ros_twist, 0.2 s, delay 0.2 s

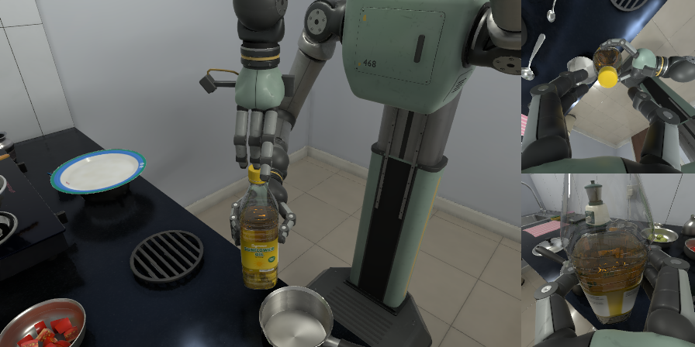R 586 -3 168, 79 58 -18, 59 -81 0, 68, tips 0 -43 145, 23 42 146, 0 43 147, -23 44 146. L 580 -5 355, 1 0 -100, -81 -59 -1, 59, tips 0 40 145, 23 -37 147, 0 -37 147, -23 -102 129. Camera 954 376 625, -60 -61 -51, -71 70 -1

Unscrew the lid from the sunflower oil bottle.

right_twist: {linear: {x: 0.001, y: 0.002, z: 0.000}, angular: {x: 0.00, y: 0.00, z: 0.00}}
right_gripper: {position: 0.054}
right_thumb: {thumb_x: 0.000, thumb_y: 0.000, thumb_z: 0.000}
right_index: {index_x: 0.000, index_y: 0.000, index_z: 0.000}
right_middle: {middle_x: 0.000, middle_y: 0.000, middle_z: 0.000}
right_ring: {ring_x: 0.000, ring_y: 0.000, ring_z: 0.000}
left_twist: {linear: {x: 0.001, y: 0.006, z: -0.071}, angular: {x: 0.02, y: -0.04, z: -0.26}}
left_gripper: {position: 0.047}
left_thumb: {thumb_x: 0.000, thumb_y: 0.006, thumb_z: 0.000}
left_index: {index_x: 0.000, index_y: 0.001, index_z: 0.000}
left_middle: {middle_x: 0.000, middle_y: 0.001, middle_z: 0.000}
left_ring: {ring_x: 0.000, ring_y: 0.000, ring_z: 0.000}
